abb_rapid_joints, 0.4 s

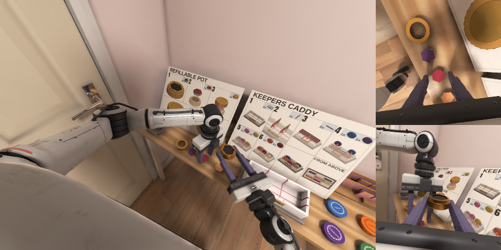R joints -4 23 -36 106 -61 4 -104, 472 9 127, 73 68 0, 68 -73 -1, 59. L joints 61 22 -78 84 64 -87 123, 476 92 28, 0 0 -100, 90 -44 0, 57. Torso joints 382. Base. Camera 143 32 591, 63 28 -73, 40 -92 0
T_ROB_R: MoveAbsJ [-4.1,22.5,-35.9,105.7,-60.7,4.3,-103.5], vmax, fine, tool0;
T_ROB_R: g_MoveTo 58.6;
T_ROB_L: MoveAbsJ [61.2,22.4,-78.1,84.2,63.8,-87.4,123.4], vmax, fine, tool0;
T_ROB_L: g_MoveTo 56.9;
Set_torso [382.4];
Set_base [0.0,0.0,0.0];

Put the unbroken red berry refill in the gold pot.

T_ROB_R: MoveAbsJ [-4.2,22.5,-35.8,105.7,-60.7,4.4,-103.6], vmax, fine, tool0;
T_ROB_R: g_MoveTo 45.4;
T_ROB_L: MoveAbsJ [60.2,22.2,-78.4,83.1,63.0,-86.3,123.3], vmax, fine, tool0;
T_ROB_L: g_MoveTo 51.8;
